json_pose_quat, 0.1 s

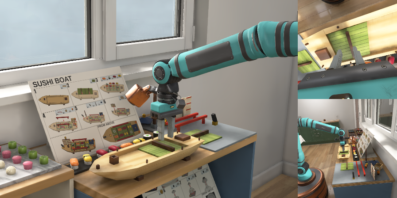R 636 76 84, 0 1 -100, -5 100 1, 34. Camera -448 1062 596, 74 -62 -25, -64 -77 2
{"arm": {"position": [0.636, 0.076, 0.084], "rotation": [0.001, 0.023, -1.000, -0.003], "gripper": 0.034}}

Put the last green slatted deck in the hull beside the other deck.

{"arm": {"position": [0.649, 0.026, 0.096], "rotation": [0.001, -0.136, -0.991, -0.001]}}
